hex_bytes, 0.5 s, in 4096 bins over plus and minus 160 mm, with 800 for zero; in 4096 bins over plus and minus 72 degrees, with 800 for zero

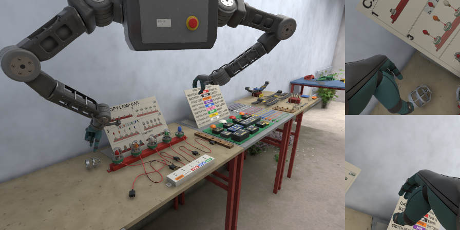R 148 261 1245, -27 82 51, -39 -58 72, 42, tips 15 18 124, 24 75 126, 6 75 125, -10 40 66. L -410 473 918, -24 95 -17, 56 -1 -83, 40, tips 15 -9 124, 15 -84 125, 6 -44 74, -10 -41 66. Base. Camera 588, -1 32 95, 100 2 0

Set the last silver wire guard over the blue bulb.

8008008008008008009108008008008008008008008008008008008007EA7FE8AE8087FA819967800800800800800800800800800800800800800800800
